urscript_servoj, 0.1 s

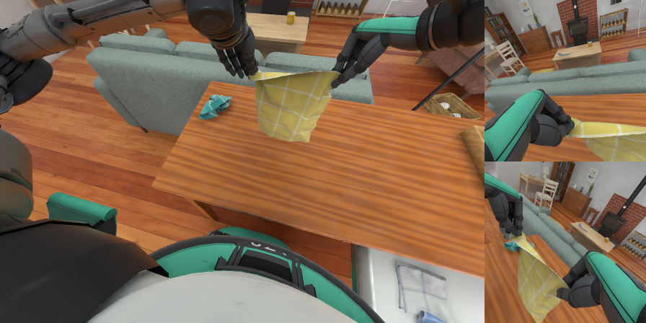R joints 74 57 -54 119 76 -64 35, 488 -85 1054, -1 31 -95, 87 46 14, 0, tips 15 38 125, 17 51 125, 5 47 126, -13 47 122, -28 49 109. L joints 95 50 -76 129 52 -93 108, 485 100 1054, 22 -27 -94, -88 -47 -7, 0, tips 13 -46 122, 22 -47 124, 2 -51 127, -13 -47 122, -28 -49 109. Torso joints 244. Base. Head 15 54. Camera 122 19 1278, 46 15 -87, 26 -97 -3
servoj([1.2954, 0.9888, -0.9411, 2.0854, 1.3307, -1.1173, 0.6154]) # right
rq_move(255) # right
set_thumb([0.015, 0.038, 0.125]) # right
set_index([0.017, 0.051, 0.125]) # right
set_middle([0.005, 0.047, 0.126]) # right
set_ring([-0.013, 0.047, 0.122]) # right
set_little([-0.028, 0.049, 0.109]) # right
servoj([1.6567, 0.8803, -1.3276, 2.2552, 0.9003, -1.6288, 1.8769]) # left
rq_move(255) # left
set_thumb([0.013, -0.046, 0.122]) # left
set_index([0.022, -0.047, 0.124]) # left
set_middle([0.002, -0.051, 0.127]) # left
set_ring([-0.013, -0.047, 0.122]) # left
set_little([-0.028, -0.049, 0.109]) # left
set_torso([0.244])
set_base([0.000, 0.000, 0.0000])
set_head([0.2627, 0.9423])

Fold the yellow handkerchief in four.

servoj([1.2987, 0.9836, -0.9441, 2.0802, 1.3299, -1.1241, 0.6140]) # right
set_thumb([0.017, 0.061, 0.117]) # right
set_index([0.019, 0.036, 0.120]) # right
set_middle([0.004, 0.042, 0.123]) # right
servoj([1.6561, 0.8768, -1.3203, 2.2352, 0.9296, -1.6258, 1.8585]) # left
set_thumb([0.017, -0.059, 0.117]) # left
set_index([0.020, -0.038, 0.120]) # left
set_middle([0.004, -0.043, 0.122]) # left
